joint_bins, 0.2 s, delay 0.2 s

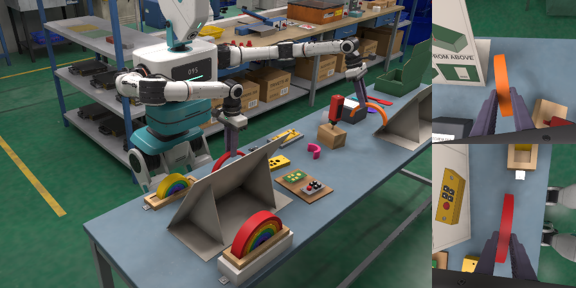R joints 105 17 -103 103 -78 79 -2, 398 -24 93, 0 0 -100, -100 10 0, 22. L joints 90 64 -71 56 79 -81 3, 592 592 176, 40 8 -91, 20 -98 0, 24. Torso joints 308. Base. Camera 1305 -916 865, -64 58 -50, 67 74 0

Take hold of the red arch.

131 128 131 127 132 132 127 35 135 128 131 130 129 117 122 34 128 128 128 128
